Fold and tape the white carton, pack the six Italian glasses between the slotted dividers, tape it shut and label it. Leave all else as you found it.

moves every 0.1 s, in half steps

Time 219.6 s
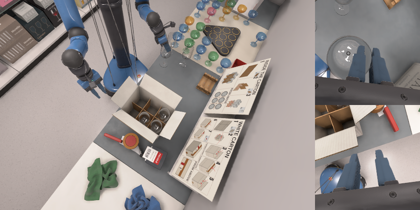C571 R442685325526593473434497425030e405671406 L537702415550585484509476403013e491688494

L498424417488526491500
L498420421489526488500
L498418426487524484500
L499416428490522482500
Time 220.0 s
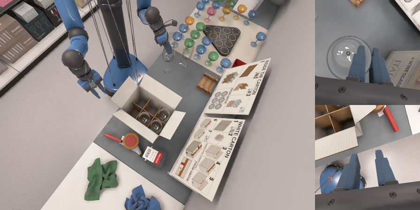C571 R442685325526593473434497425030e405671406 L537685397552578466488468406013e494689478

L500414429492520482500
L498414430494518481500
L496414431493516479500
L495414432495512478500
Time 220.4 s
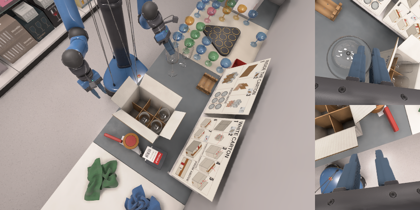C571 R442685325526593473434497425030e405671406 L536666381558568455470466411013e496686460

L490414432497510479500
L485416431498510480500
L481420428499510482500
L473430426502508483500
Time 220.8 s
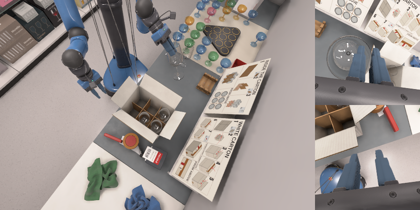C571 R442685325526593473434497425030e405671406 L534648365564558450459471414013e495679441

L465438421504506486500
L456450419503506489500
L448464419505508493500
L441482418507508496500
